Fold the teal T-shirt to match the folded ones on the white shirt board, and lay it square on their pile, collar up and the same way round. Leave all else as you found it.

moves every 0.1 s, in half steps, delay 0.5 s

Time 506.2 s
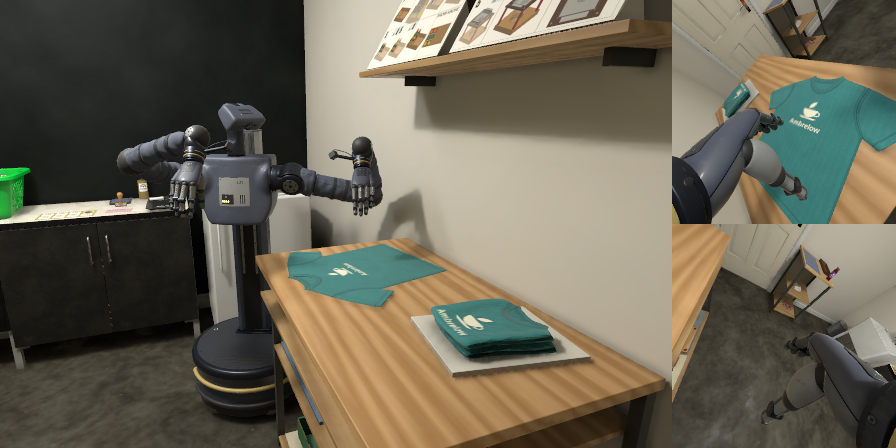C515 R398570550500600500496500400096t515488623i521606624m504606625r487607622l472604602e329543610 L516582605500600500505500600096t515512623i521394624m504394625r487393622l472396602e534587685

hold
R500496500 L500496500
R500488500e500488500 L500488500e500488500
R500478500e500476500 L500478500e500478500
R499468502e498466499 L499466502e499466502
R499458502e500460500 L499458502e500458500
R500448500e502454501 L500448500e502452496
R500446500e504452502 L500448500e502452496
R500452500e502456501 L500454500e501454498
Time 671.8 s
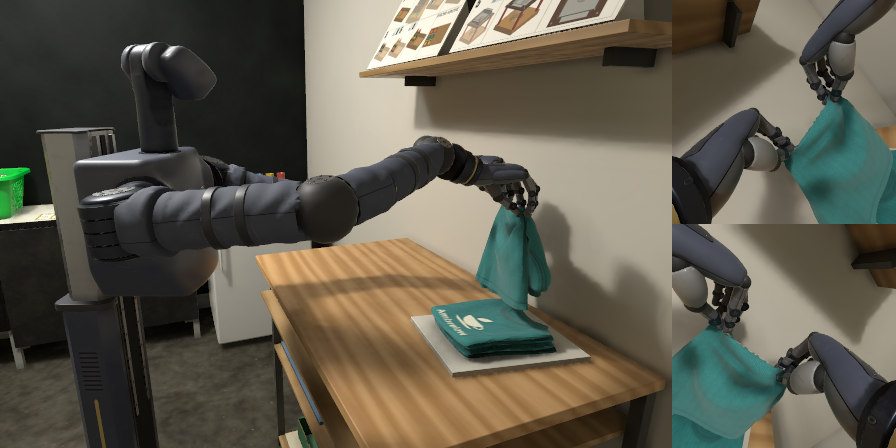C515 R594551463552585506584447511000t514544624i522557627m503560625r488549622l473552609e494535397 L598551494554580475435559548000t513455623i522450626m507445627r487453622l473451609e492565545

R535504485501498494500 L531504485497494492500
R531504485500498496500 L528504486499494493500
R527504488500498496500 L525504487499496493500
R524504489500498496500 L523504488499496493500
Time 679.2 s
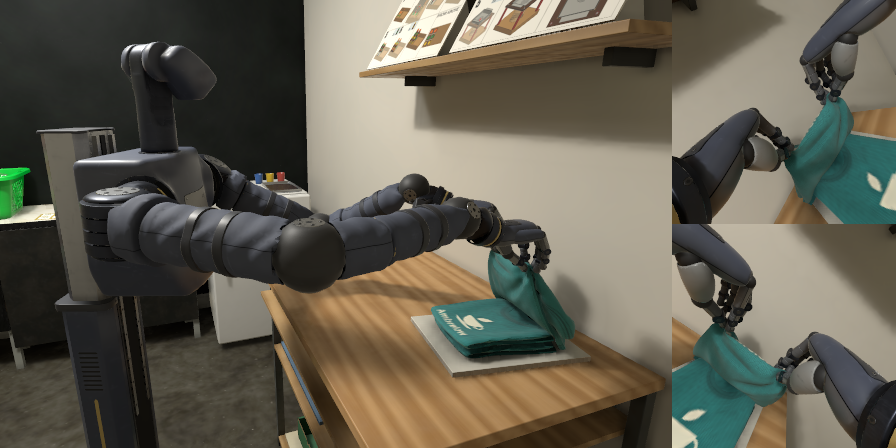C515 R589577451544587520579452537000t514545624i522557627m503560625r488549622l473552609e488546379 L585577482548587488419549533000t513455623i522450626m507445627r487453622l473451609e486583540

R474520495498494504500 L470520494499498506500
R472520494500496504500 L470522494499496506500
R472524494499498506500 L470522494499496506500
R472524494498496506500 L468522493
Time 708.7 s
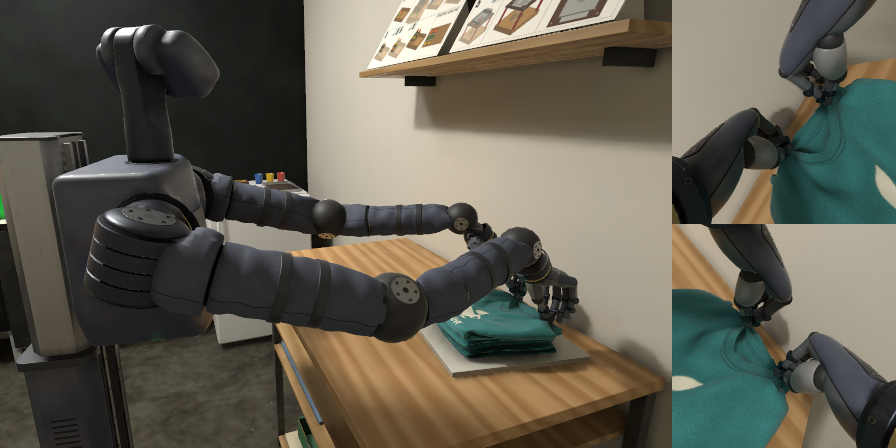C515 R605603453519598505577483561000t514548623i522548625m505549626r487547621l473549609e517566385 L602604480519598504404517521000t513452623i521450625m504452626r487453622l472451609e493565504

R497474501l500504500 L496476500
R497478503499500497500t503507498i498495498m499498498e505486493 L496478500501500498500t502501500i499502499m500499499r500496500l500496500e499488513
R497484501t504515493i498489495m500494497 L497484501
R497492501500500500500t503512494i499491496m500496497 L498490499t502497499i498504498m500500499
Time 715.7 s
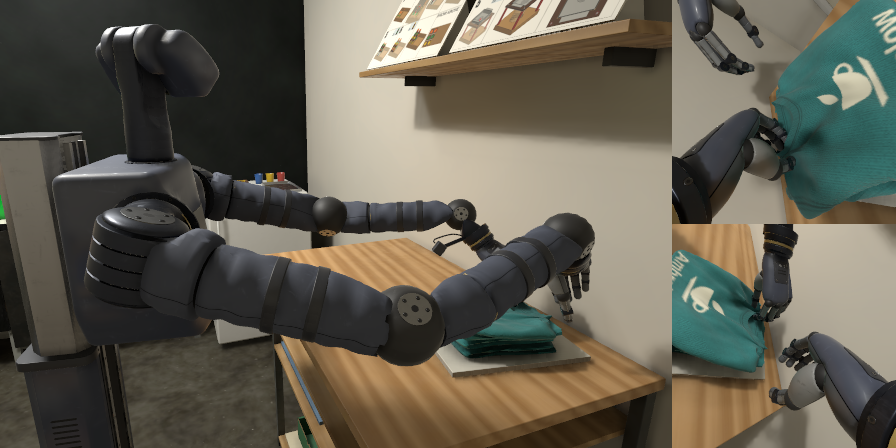C515 R604590435533594508527483595042t515518625i521575626m504576625r487575621l472578609e518564367 L597607479534592519447501585015t515469625i521437625m504441625r487443622l472442609e493564504

Lt500494499i500504500m500506499
Lt501492499i500505500m500506499
Li500505500
Lt501493500i500506500
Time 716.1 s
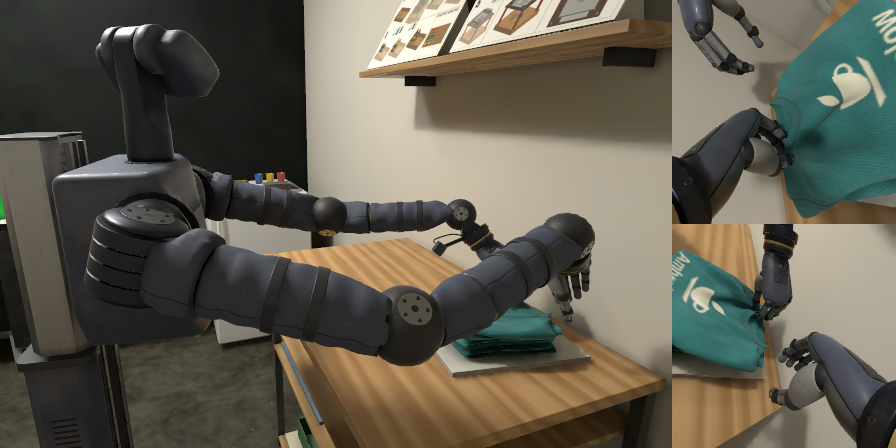C515 R604590435533594508527483595042t515518625i521575626m504576625r487575621l472578609e518564367 L597607479534592519447501585003t514463625i521442625m504447626r487450622l472449609e493564504

Lt501498499i500508499
Li500509498
Lt502479492i499513495m500506497
Lt504463484i498519491m501510495
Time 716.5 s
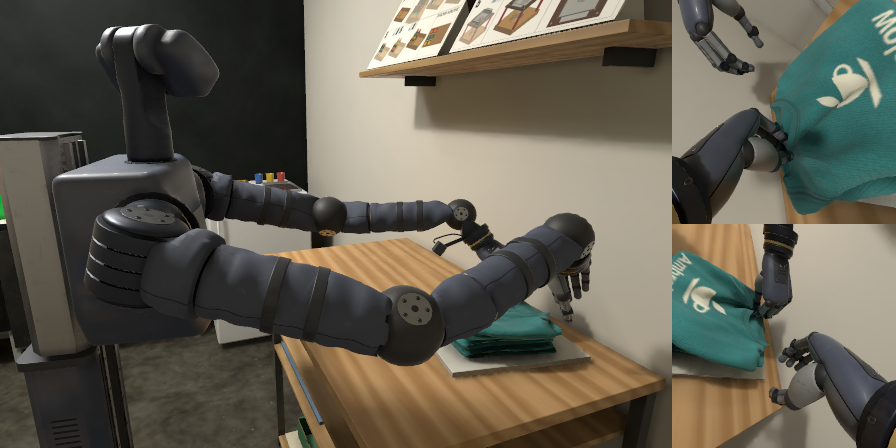C515 R604590435533594508527483595042t515518625i521575626m504576625r487575621l472578609e518564367 L597607479534592519447501585000t515460626i521444626m504451626r487453622l472451609e493564504

Lt506452475i497524488m501512493
hold
Li498527487
hold
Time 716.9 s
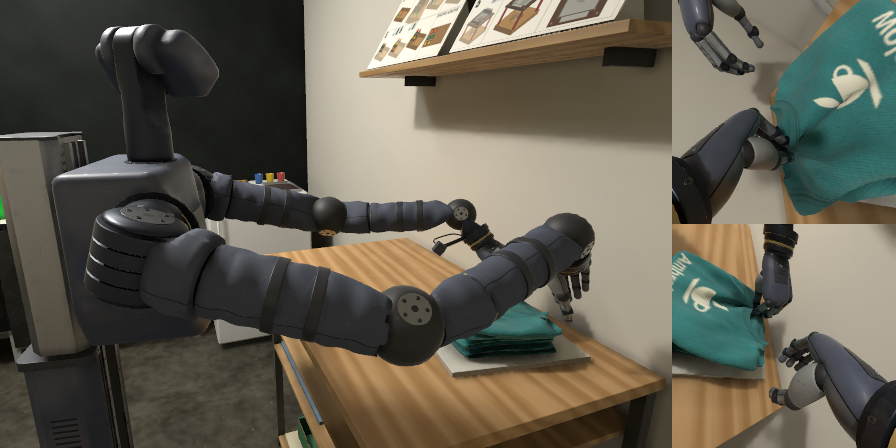C515 R604590435533594508527483595042t515518625i521575626m504576625r487575621l472578609e518564367 L597607479534592519447501585000t515462626i522449626m504452626r487453622l472451609e493564504

hold
hold
hold
hold
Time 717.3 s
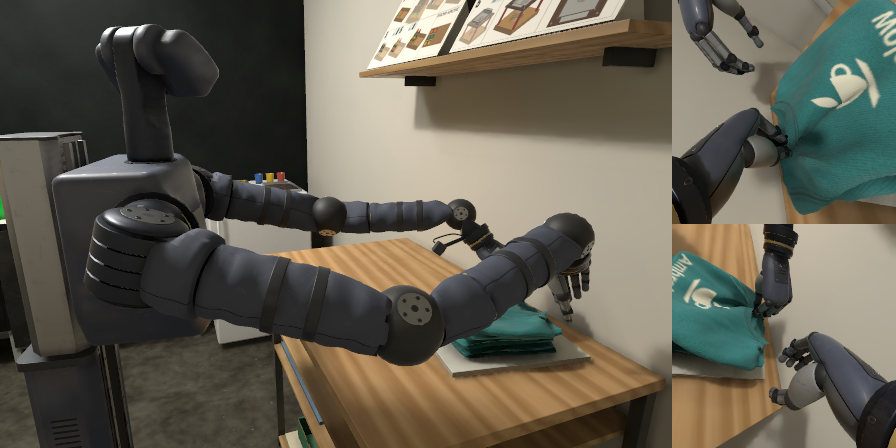C515 R604590435533594508527483595042t515518625i521575626m504576625r487575621l472578609e518564367 L597607479534592519447501585000t515455625i522446627m505456624r487453622l472451609e493564504

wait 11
L500496500498498499500
L499490502496496500500
L500484504492494499500
L501480503490492498500
L499478502487492499500
L498476504487492499500
L500478504489492500500
L501480503489494500500
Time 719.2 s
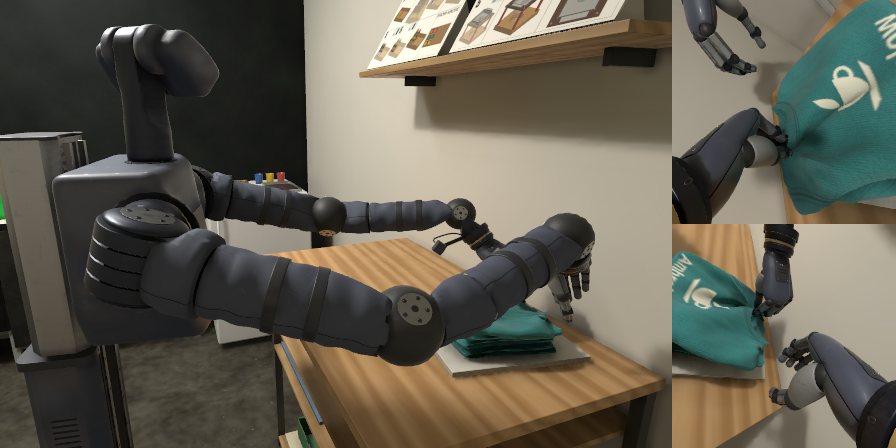C515 R604590435533594508527483595042t515518625i521575626m504576625r487575621l472578609e518564367 L597605480533593518446503584000t515455625i522445627m505456624r487453622l472451609e493564506

L499482502490494498500e498498514
L499486502492494499500e495498515
L499492502
hold
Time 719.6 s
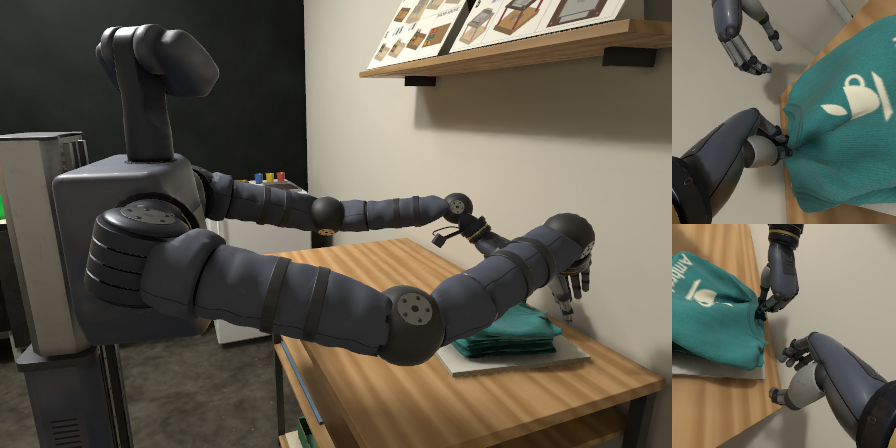C515 R604590435533594508527483595042t515518625i521575626m504576625r487575621l472578609e518564367 L597601480533593512441511580000t515455625i522445627m505456624r487453622l472451609e492565509

hold
hold
R499502506500502500500 L500500500497496501500
R500504515501506503500 L499500502494492499500
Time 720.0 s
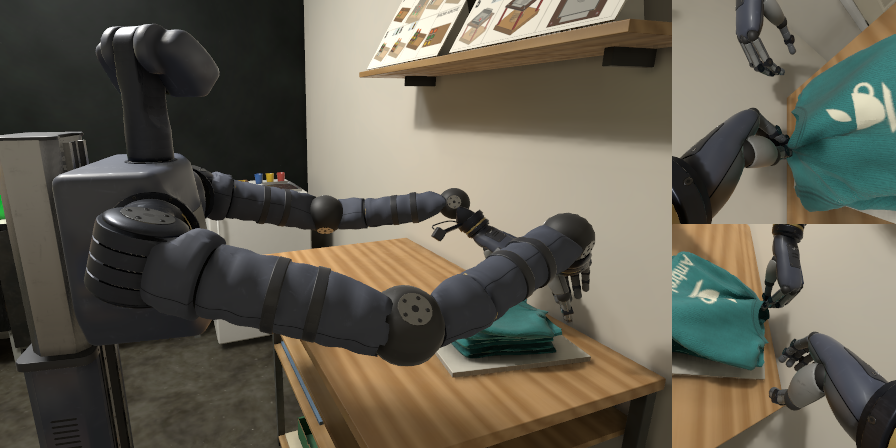C515 R604590435533594508527483595042t515518625i521575626m504576625r487575621l472578609e518564367 L597598480534594508437516576000t515455625i522445627m505456624r487453622l472451609e491564511

R499506523500508504500 L499500502491490500500
R500504526502510505500 L501500503491488500500
R501506529503512503500 L501502503491486500500
R500508530503512503500 L499502502491486500500
R499508532502512505500 L499500502488484502500
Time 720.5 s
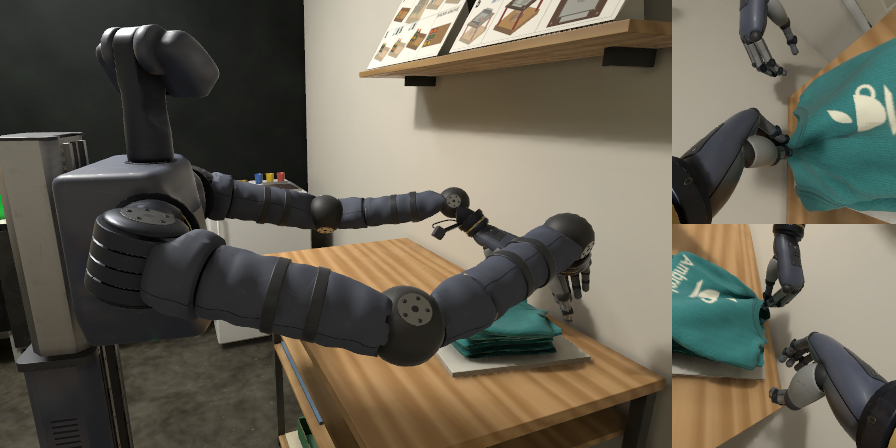C515 R604590435533594507528483594042t515518625i521575626m504576625r487575621l472578609e518564368 L597597480533594507436517575000t515455625i522445627m505456624r487453622l472451609e491565512

R500508535502514505500 L501500503487482501500
R499508537502514505500 L501502503487482501500
R498508534504514506500 L501502503488484502500
R499508532504514506500 L499500502489484500500
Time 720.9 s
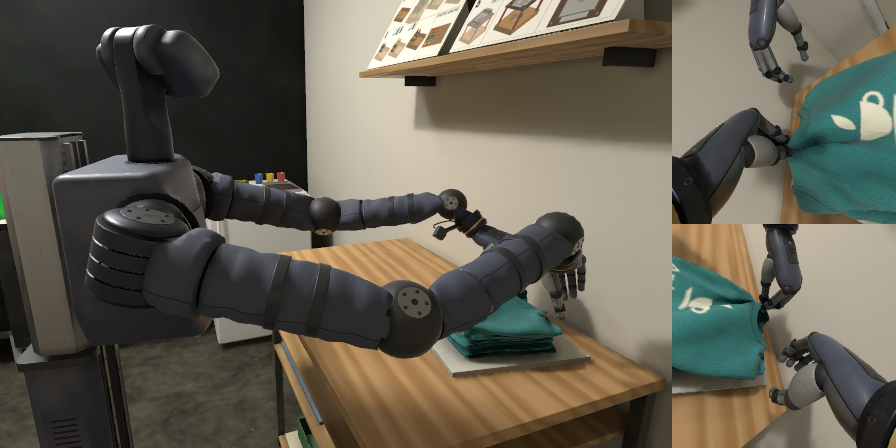C515 R604592441530595506536482591042t515518625i521575626m504576625r487575621l472578609e518564373 L597598480532595504429522567000t515455625i522445627m505456624r487453622l472451609e489567513

R499508532502514505500 L499500502489484500500
R500506530503512503500 L499500502489486500500
R500506526503510503500 L501500503491488500500
R499506522501508503500 L500502500491490500500
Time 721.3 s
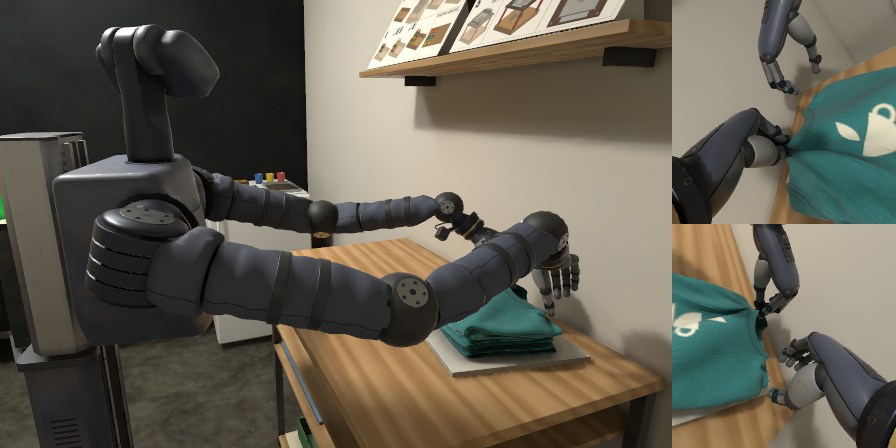C515 R604594449527596505546482587042t515518625i521575626m504576625r487575621l472578609e518563379 L597598481531595499421527556000t515455625i522445627m505456624r487453622l472451609e488569515

R501504518501508503500 L500500500493490501500
hold
hold
R500500500
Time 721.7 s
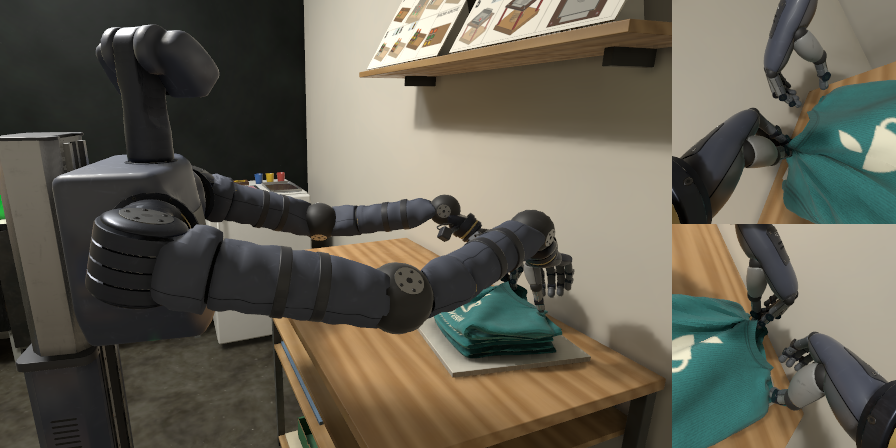C515 R604595455523597505555482582042t515518625i521575626m504576625r487575621l472578609e518562385 L597598481531595495416531544000t515455625i522445627m505456624r487453622l472451609e487571516

hold
hold
hold
hold
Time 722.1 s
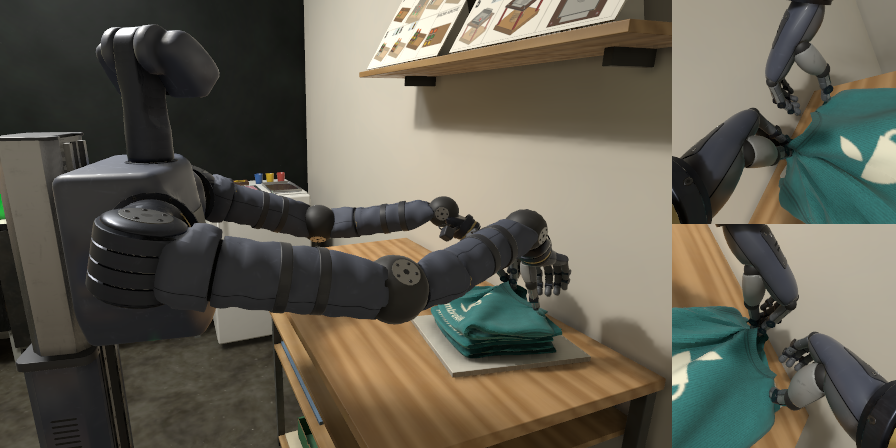C515 R604596458522597505559483579042t515518625i521575626m504576625r487575621l472578609e518561388 L597598481531595493413531539000t515455625i522445627m505456624r487453622l472451609e486572516

R498506499499500502500
R500512500497500503500
R499518502497498503500
R500520504496498505500 L500500500
R502522501496500505500
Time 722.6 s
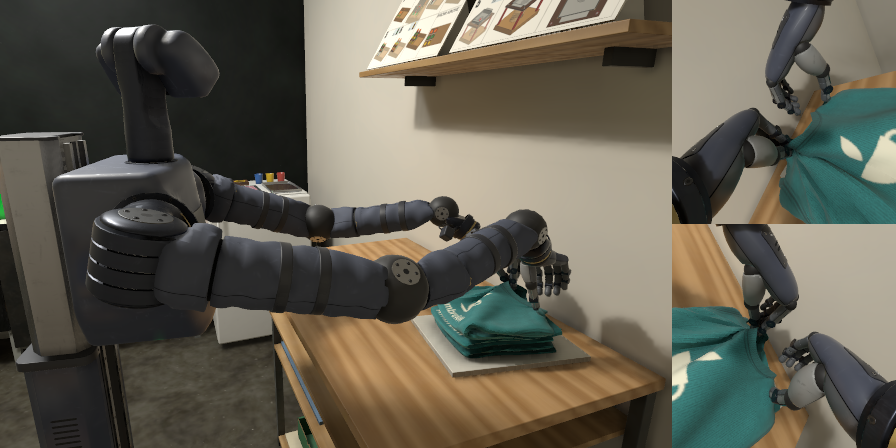C515 R604596458522597505559483579042t515518625i521575626m504576625r487575621l472578609e518561388 L597598481531595493413531539000t515455625i522445627m505456624r487453622l472451609e486572516

R501522503496498505500
R502522501494498504500
R501520503494498504500
R499518502
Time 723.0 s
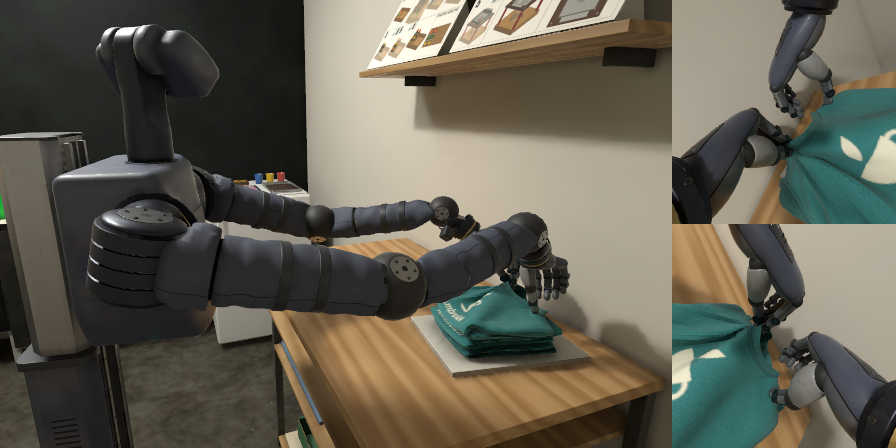C515 R604600459519598502558487580042t515518625i521575626m504576625r487575621l472578609e517560392 L597598481531595493413531539000t515455625i522445627m505456624r487453622l472451609e486572516

R499514502497500503500
R501508498
hold
hold
